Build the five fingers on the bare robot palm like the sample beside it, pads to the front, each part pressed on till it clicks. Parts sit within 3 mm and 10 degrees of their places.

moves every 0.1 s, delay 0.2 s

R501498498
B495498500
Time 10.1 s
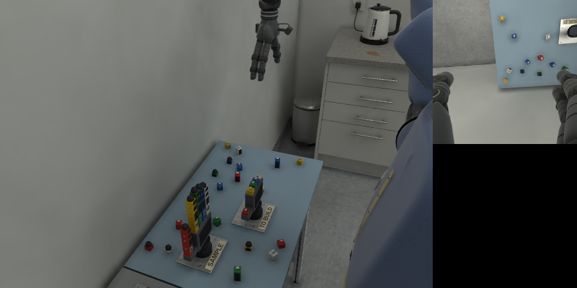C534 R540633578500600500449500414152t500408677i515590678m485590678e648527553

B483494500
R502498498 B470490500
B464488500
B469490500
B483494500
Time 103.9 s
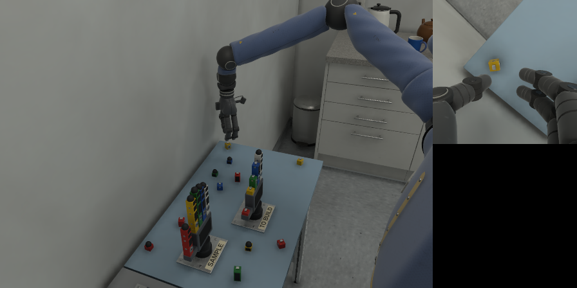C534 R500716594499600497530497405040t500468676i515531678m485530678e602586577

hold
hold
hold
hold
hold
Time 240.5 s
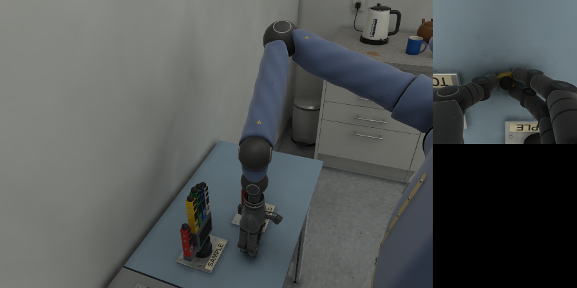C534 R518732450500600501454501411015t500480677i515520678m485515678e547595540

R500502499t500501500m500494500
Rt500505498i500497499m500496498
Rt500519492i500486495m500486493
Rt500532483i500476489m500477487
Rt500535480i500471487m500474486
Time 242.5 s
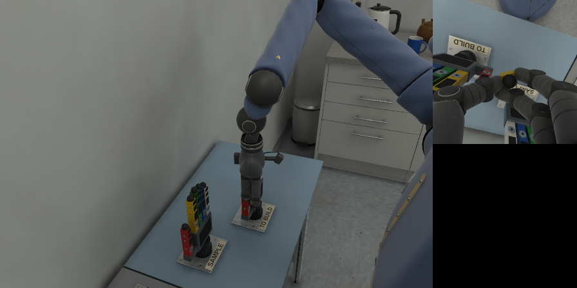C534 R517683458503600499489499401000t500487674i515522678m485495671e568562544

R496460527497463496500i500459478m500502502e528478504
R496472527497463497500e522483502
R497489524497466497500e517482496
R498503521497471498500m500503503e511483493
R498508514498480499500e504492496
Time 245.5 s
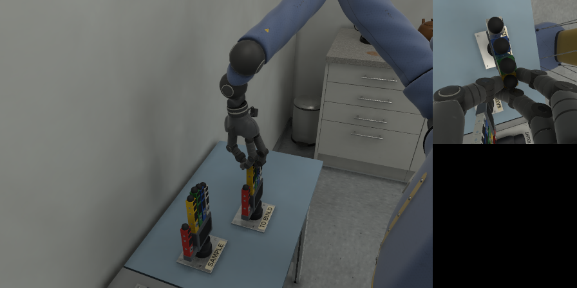C534 R515672480515599496575486435000t500488673i515523677m485494671e584547546

R501508498500500500500
hold
R502506498
R502502498
R502499498
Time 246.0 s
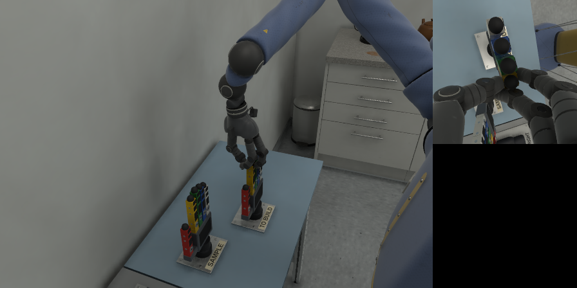C534 R515673480516599497575486435000t500489672i515524678m485492670e584547545

R501497497
R501496497
hold
Ri500465485m500491494
hold
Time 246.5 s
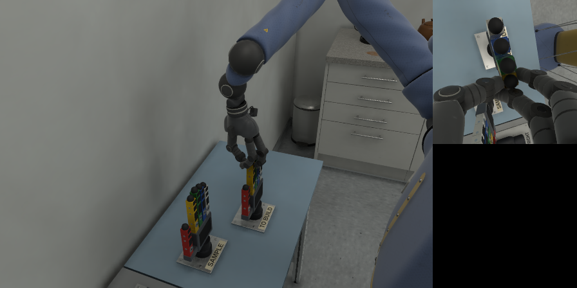C534 R515672480516599497575486435000t500489673i515524679m485492670e584547545

hold
R501499496t500518491i500478492m500495496
R500500496t500503499i500496499m500499500
R500500496t500499500i500501500m500501500
Rt500498500i500502500m500503500
Rt500497500i500503500m500505501
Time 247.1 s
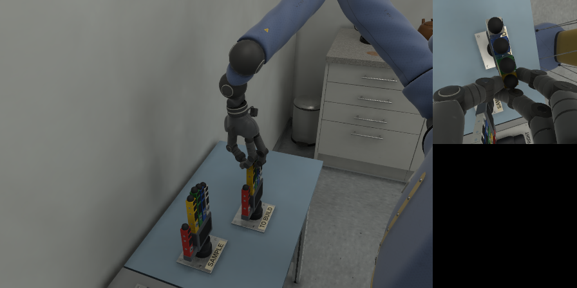C534 R515672480515599497575486435000t500488673i515525679m485492670e584547545

Rt500493501i500505500m500513503
R501495497t500481503i500513499m500533507
R503489498500501500500t500471504i500519499m500543509
R509476500501506501500t500469503i500523499m500544506
R519466503502512502500t500480501i500514499m500530502e531485507
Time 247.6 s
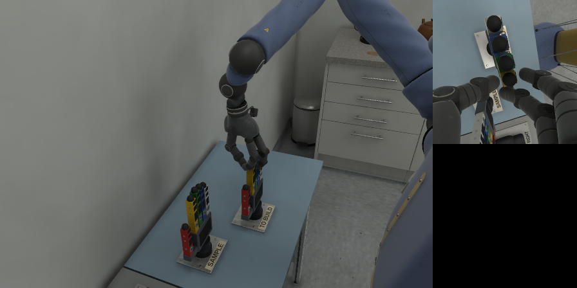C534 R515671479515599496575486435023t500476675i515534679m485510674e584547545

R535463507504522503500i500505500m500517501e546485515
R547467510504530504500i500499500e555492524
R554479511504534505500t500499500m500503500e558500530
R555491512504536505500e556506529
R550498511503534504500i500499500e551510526
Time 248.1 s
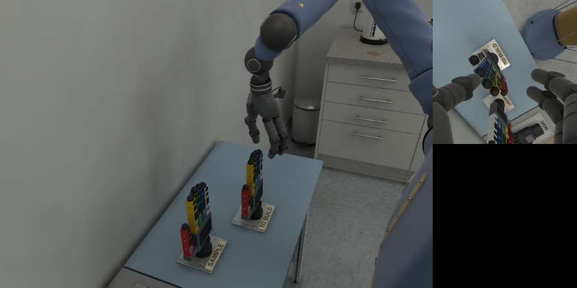C534 R529656482510600497552493415074t500451677i515550678m485546678e604540551

R542499508502528503500e544510521
R528499504501519502500e530508514
R515500501500510501500e516505508
R505499499e507503505
Re502504503
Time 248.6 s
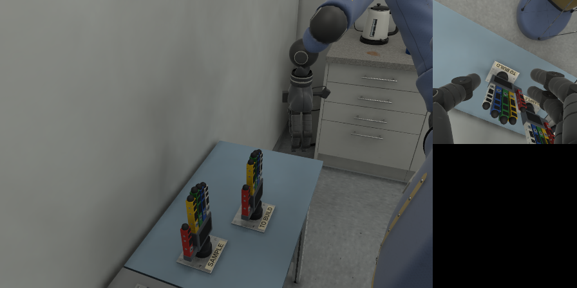C534 R553654487500600500499500400075t500451677i515549678m485548678e629543562

hold
R501499499
hold
hold
hold
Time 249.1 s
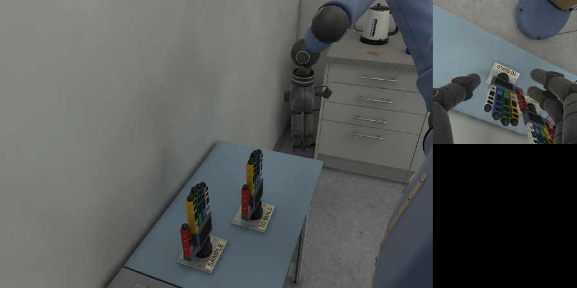C534 R554654487500600499498499400075t500451677i515549678m485548678e630544563

hold
hold
hold
hold
hold
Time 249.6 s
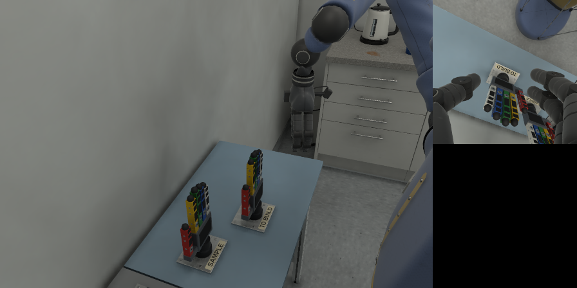C534 R554654487500600499498499400075t500451677i515549678m485548678e630544563

hold
hold
hold
hold
hold
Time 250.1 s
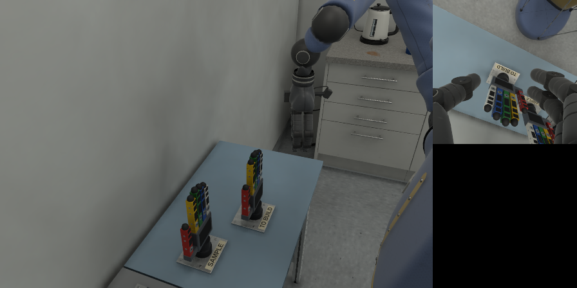C534 R554654487500600499498499400075t500451677i515549678m485548678e630544563

done
